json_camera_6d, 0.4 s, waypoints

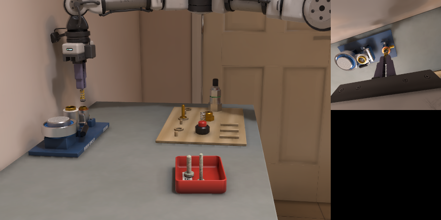R -244 -75 1144, 1 97 26, 22 -25 94, 5. Base. Camera 360, -2 -97 -26
{"arm": {"position": [-0.244, -0.075, 1.144], "rotation": [-0.975, -0.043, 0.218, 0.221, -0.253, 0.942], "gripper": 0.005}, "base": [0.000, 0.000, 0.000]}

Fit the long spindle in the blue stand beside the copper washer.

{"arm": {"position": [-0.244, -0.071, 1.147], "rotation": [-0.975, -0.044, 0.218, 0.222, -0.255, 0.941], "gripper": 0.000}, "base": [0.000, 0.000, 0.000]}
